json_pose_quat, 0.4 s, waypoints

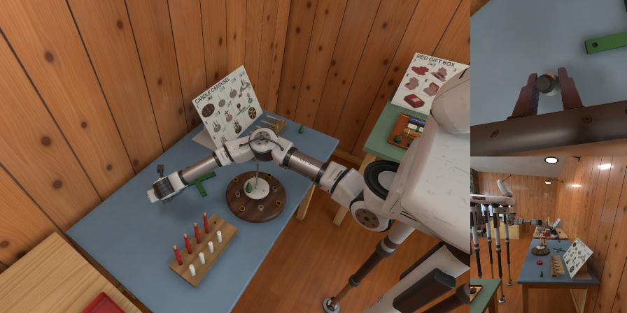R 939 172 74, 52 -24 -82, -43 -90 -1, 27. Base. Camera 310 548 990, 40 -57 -72, -82 -58 0
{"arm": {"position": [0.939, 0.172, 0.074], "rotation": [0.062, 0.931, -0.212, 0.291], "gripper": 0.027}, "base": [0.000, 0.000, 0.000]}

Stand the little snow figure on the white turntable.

{"arm": {"position": [0.880, 0.100, 0.085], "rotation": [0.156, 0.803, -0.517, 0.251], "gripper": 0.013}}
